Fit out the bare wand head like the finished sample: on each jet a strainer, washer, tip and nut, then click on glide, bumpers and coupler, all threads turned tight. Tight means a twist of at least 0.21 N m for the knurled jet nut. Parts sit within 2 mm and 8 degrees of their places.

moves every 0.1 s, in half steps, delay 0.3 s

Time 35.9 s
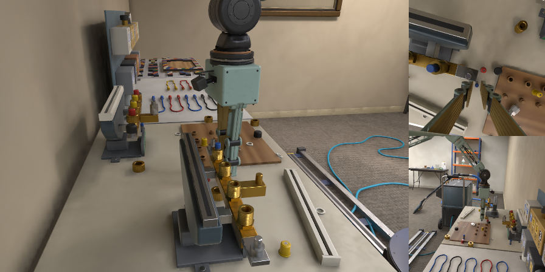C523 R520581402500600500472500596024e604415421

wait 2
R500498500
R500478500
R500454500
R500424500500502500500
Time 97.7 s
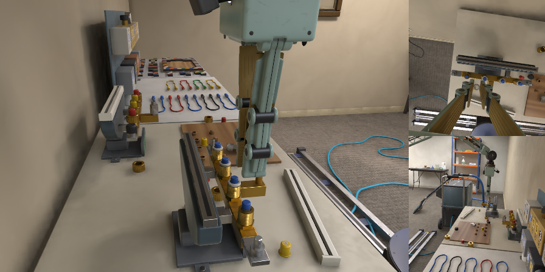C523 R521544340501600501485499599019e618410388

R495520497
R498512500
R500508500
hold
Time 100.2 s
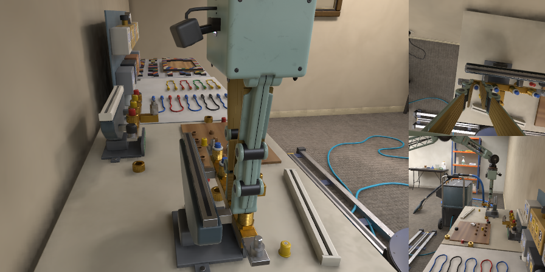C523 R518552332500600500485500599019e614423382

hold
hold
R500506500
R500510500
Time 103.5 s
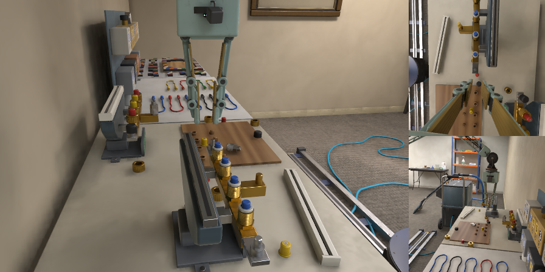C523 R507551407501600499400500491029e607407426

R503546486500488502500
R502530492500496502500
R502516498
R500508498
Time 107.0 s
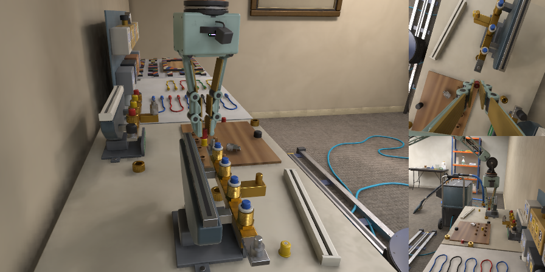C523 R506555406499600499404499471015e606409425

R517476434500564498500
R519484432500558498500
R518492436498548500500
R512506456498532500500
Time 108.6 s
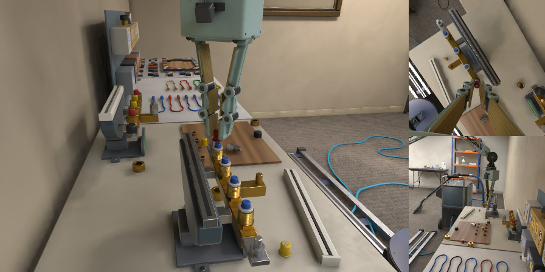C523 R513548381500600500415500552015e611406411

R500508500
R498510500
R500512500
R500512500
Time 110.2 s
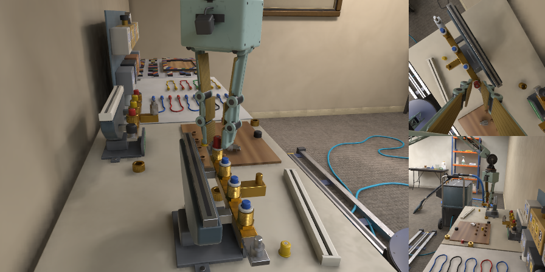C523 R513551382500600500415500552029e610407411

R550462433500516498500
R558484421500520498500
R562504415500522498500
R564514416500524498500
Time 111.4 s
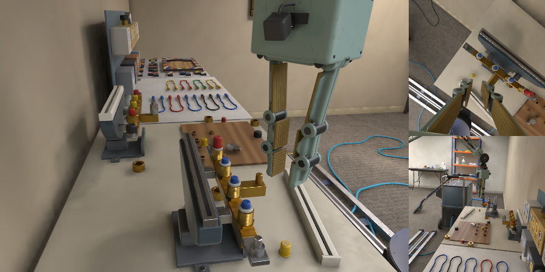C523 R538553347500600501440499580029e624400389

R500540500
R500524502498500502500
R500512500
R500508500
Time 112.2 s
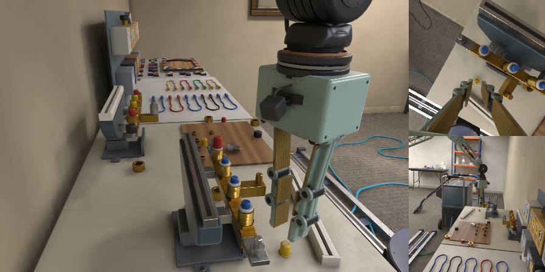C523 R540574344500600500448500586029e619412385

R502536500
R502546500
R500538498
R498524498
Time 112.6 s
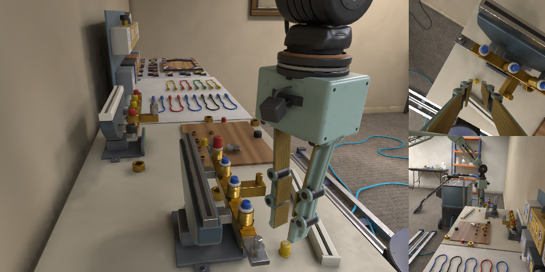C523 R540575344500600500448500586029e618412385

R500518500
hold
hold
R500500500
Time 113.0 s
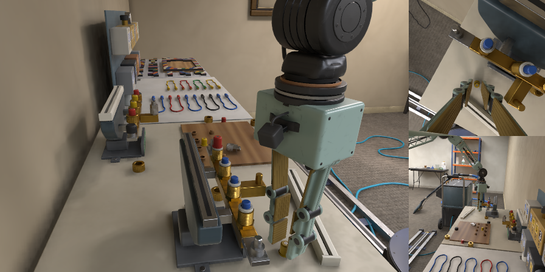C523 R540583344500600500448500586029e616418384

hold
R500500500500500500484
hold
hold
hold
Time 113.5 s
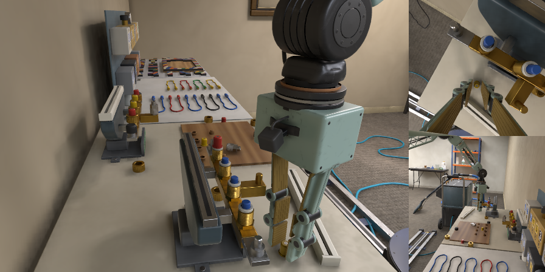C523 R540584344500600500448500586029e616418384

R500496500
R500478500
R498454500500502500500
R498424502500508500500
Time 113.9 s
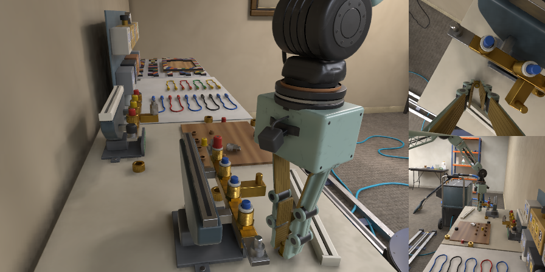C523 R540584344500600500448500586016e616418384

R495408503500514498500
R487396512500520498500
R475398519500524498500
R460406534500526498500
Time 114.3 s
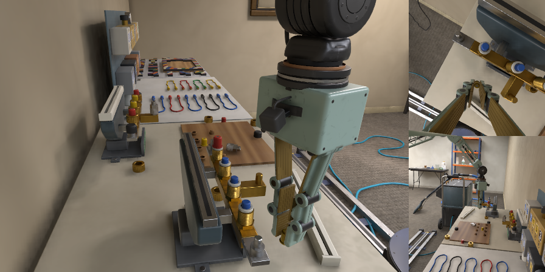C523 R540576344499600500450500587015e618412385

R445418543500526498500
R433438555500524498500
R425454563502524498500
R427474560502520500500
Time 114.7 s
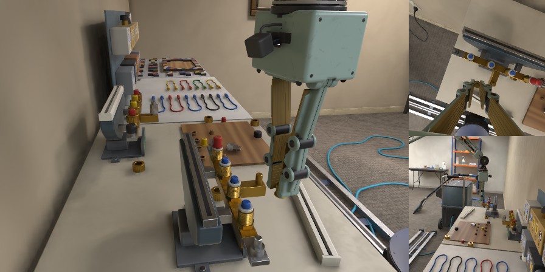C523 R535554348499600499465500594015e622401391

R437490552500514502500
R460508534502508502500
R478520518502504502500
R491522504
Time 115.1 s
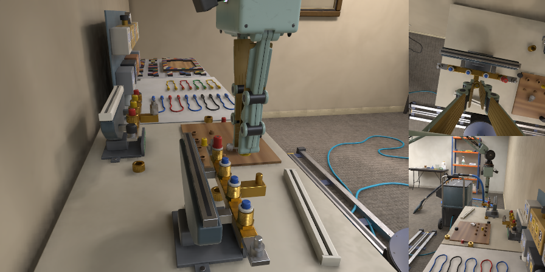C523 R521543360501600500481500598015e617403399

R498516502
R500510500
R500506500
hold
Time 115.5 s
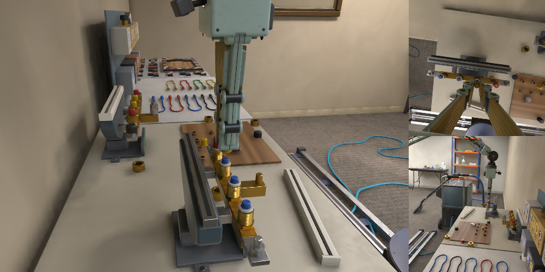C523 R515546365501600500485500599015e613408402

hold
hold
R500502500
R500506500
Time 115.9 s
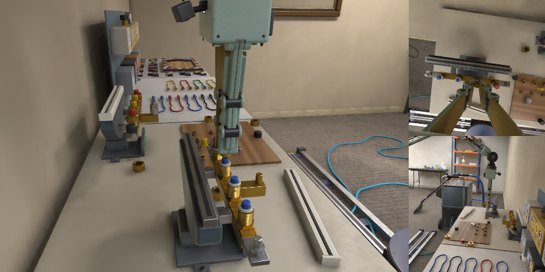C523 R515547365500600500485500599015e613408402

R500508500
R500508500
R500508498
R500510498
R500512500
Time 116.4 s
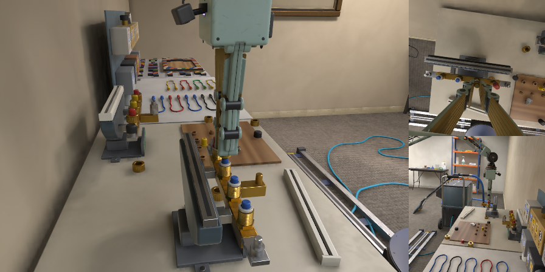C523 R515548365500600500485500599015e613409402

R500512500
hold
hold
hold
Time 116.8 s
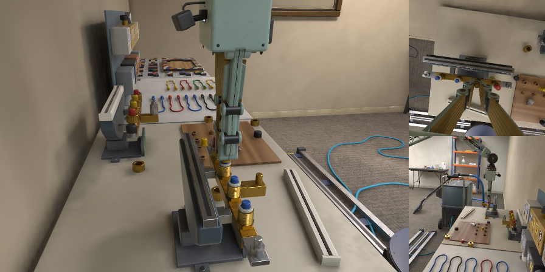C523 R515550365500600500485500599015e612410401

hold
hold
R500502500
hold
hold
R500504500500500500510
R500504500500500500508
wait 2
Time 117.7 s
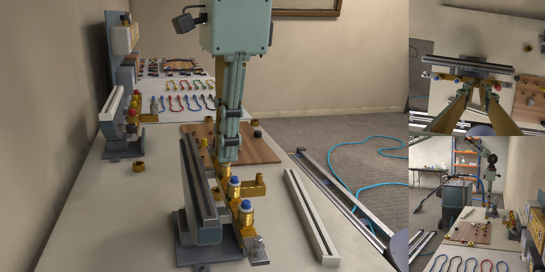C523 R515551365500600500485500599015e612410401

R502486500
R500464502
R498450518500504500500
R494448548500508500500
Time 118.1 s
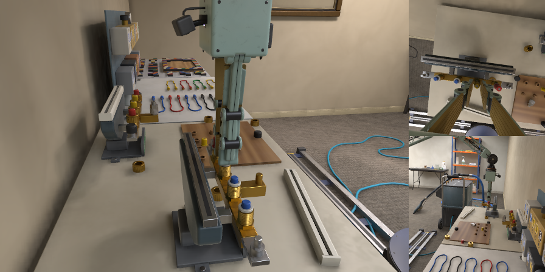C523 R515552365500600500485500599024e612410401

R493468578500514500500
R491490598498518498500
R489514606498520498500
R487528608500522498500
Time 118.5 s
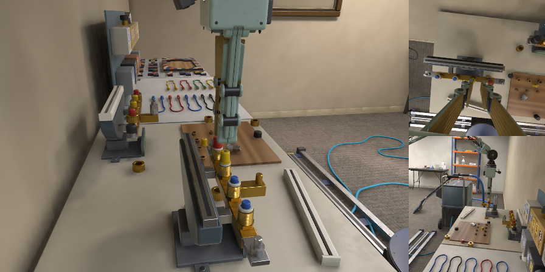C523 R515542371499600500489500599024e614405404

R489528606502524500500
R491528607502524500500
R489530606502524500500
R489530608502526500500
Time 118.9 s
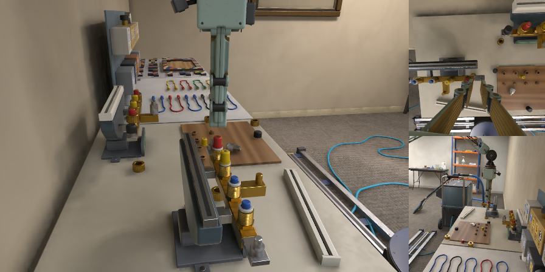C523 R512545393500600499504501600024e612402417

R489530606502526500500
R491530607502524500500
R489530604502524500500
R489534604502522500500
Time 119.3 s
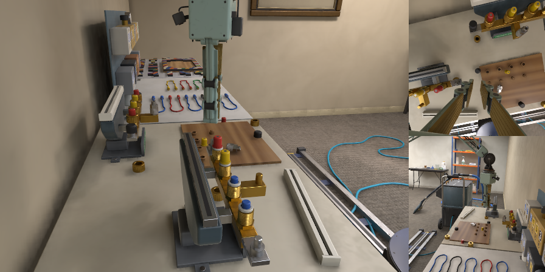C523 R510551415500600499523501597024e609403429

R488542600502520500500
R490552592502518500500
R493562570502516500500
R497562542502512500500
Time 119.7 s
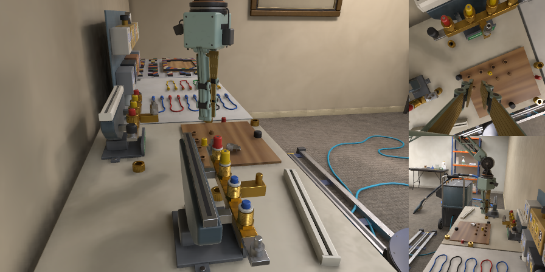C523 R508558437500600499539501592024e605406442

R499550516503506503500
R499536504503502503500
R500518500
R500510500
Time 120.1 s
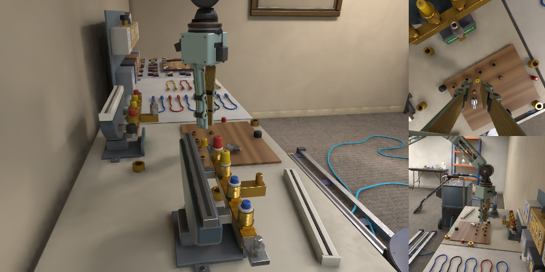C523 R507570450501600499548501588024e601414452

R500508498
hold
hold
hold
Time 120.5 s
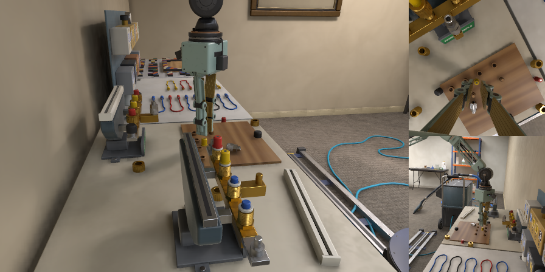C523 R507574450500600500548500588024e600417451

hold
hold
R498522500
R498542502
R498544502
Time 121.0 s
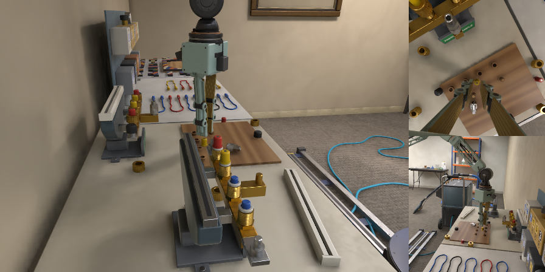C523 R507575450500600500548500588024e600417451

R500526502
R500510500
hold
hold
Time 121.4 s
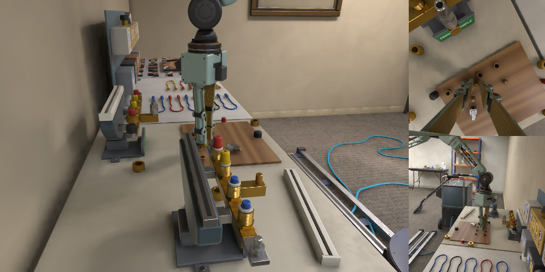C523 R507581450500600500548500588024e598422451

hold
R500500500500500500489
hold
hold
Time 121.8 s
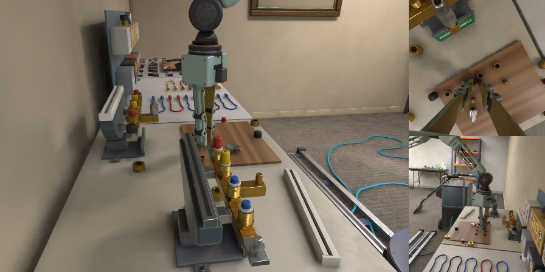C523 R507582450500600500548500588024e597422451

hold
R500496500
R501476496
R502452490
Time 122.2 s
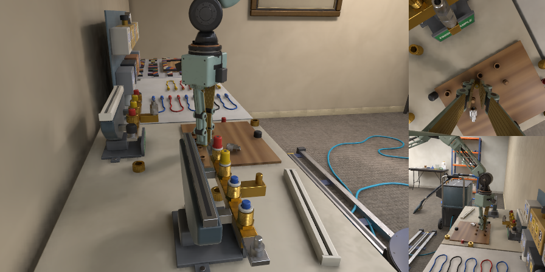C523 R507582450500600500548500588016e597422451

R503424478500494500500
R501410466500490498500
R504398454500486498500
R506398446500484498500
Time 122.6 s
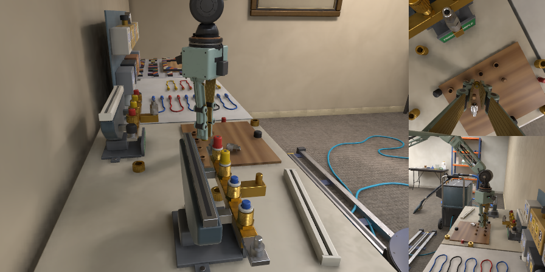C523 R507576449500600500548500588015e599419451

R508404436500482498500
R507416424500482498500
R510436408498480498500
R510452398498480498500
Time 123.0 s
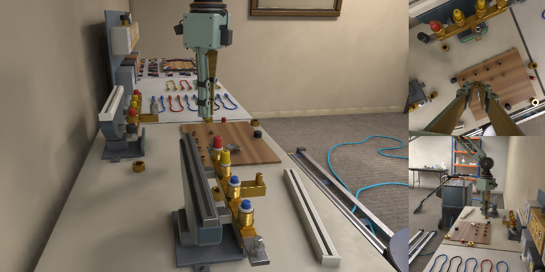C523 R508555439499600500539500592015e605406445

R510470390500480498500
R511484386500478498500
R513496384498478498500
R513500386498478500500
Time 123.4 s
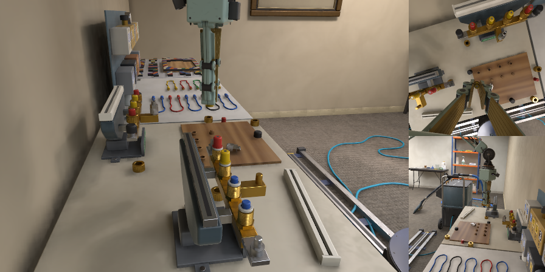C523 R510542420499600500525500597015e611398435

R513500384498480500500
R513498384498480500500
R511500384498480500500
R511500384498480500500
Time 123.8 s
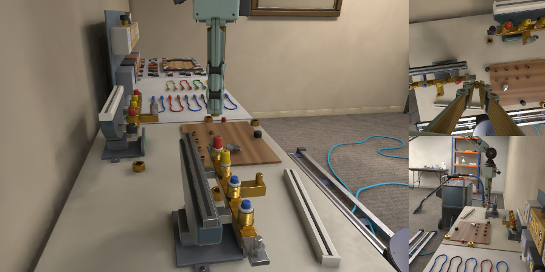C523 R512541396500600501509499600015e613399421

R513502384498482500500
R512504388498484502500
R511510396498486502500
R509516412496490501500
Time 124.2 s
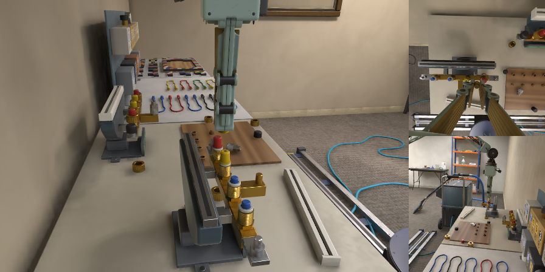C523 R515540371501600501495499600015e614403407

R505526440496494499500
R503528470
R500522490
R500516498498500502500
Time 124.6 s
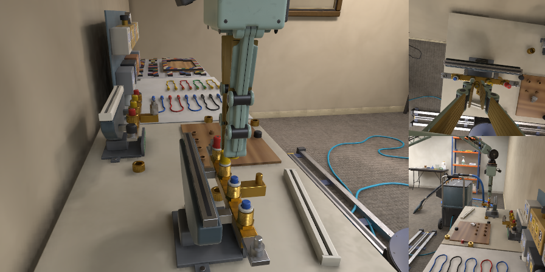C523 R517543351500600501486499599015e615409395

R500508500
R500504500
R500504502
hold
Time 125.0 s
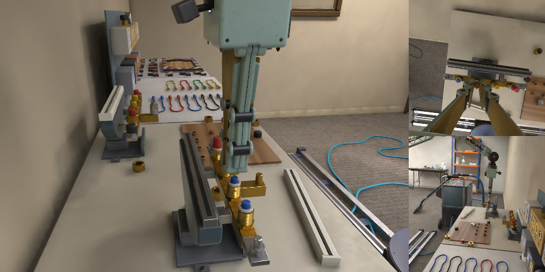C523 R517547349500600501485500599015e614413392

R500500500
hold
hold
hold
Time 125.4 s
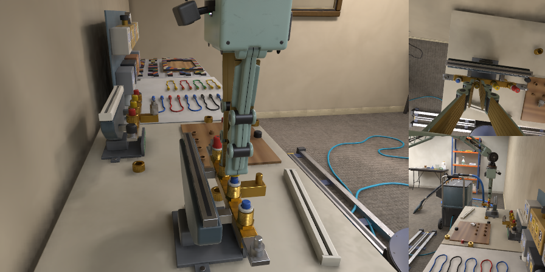C523 R517548349500600500485500599015e614413392

R502502500
R502506500
R502508500
R500510500
R500510500
R500510500
R500510500
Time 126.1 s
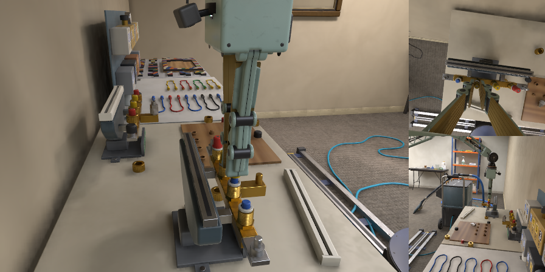C523 R517549349500600500485500599015e614413392

R500510500
hold
R500504500
hold
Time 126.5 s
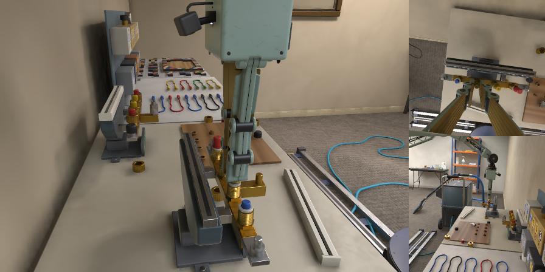C523 R517551349500600500485500599015e614414392

hold
R500504500500500500508
hold
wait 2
R500490500
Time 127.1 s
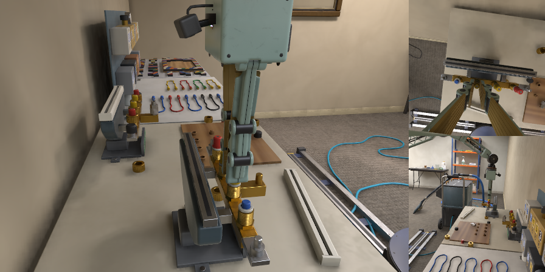C523 R517551349500600500485500599016e614414392

R500464502
R500438510500504500500
R501420525500512500500
R503424550500518500500
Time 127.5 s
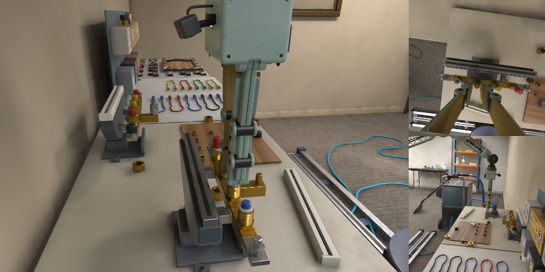C523 R517551349500600500485500599024e614414392

R503444580500522498500
R504476601500524498500
R505504610500526498500
R507516610500528498500
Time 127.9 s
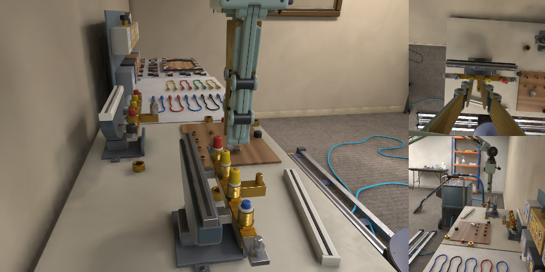C523 R518535356499600500495500600024e618404396

R505526610500530498500
R505528608502530498500
R505528608502532498500
R505530608502534498500
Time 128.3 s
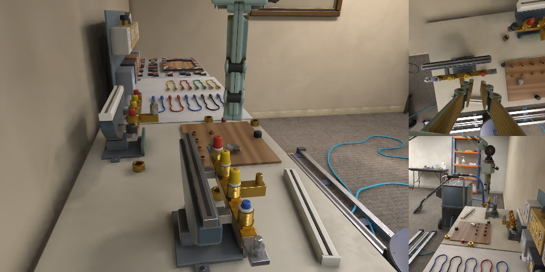C523 R519536378499600499514501599024e618395409

R505530610502534498500
R507528608502534498500
R505528608502534500500
R505528608502536500500
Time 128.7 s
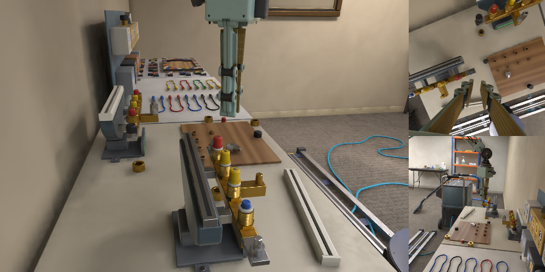C523 R520542401500600499537501593024e616393421

R505528608502536500500
R505530610502536498500
R505528610502534498500
R505528608502534500500
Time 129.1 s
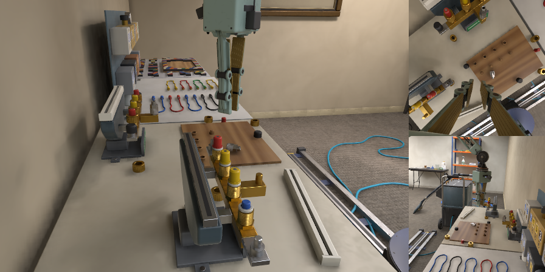C523 R521548423500600499560501580024e615392434

R505530608502534500500
R507530608502534500500
R505530608502532498500
R505528606502530500500
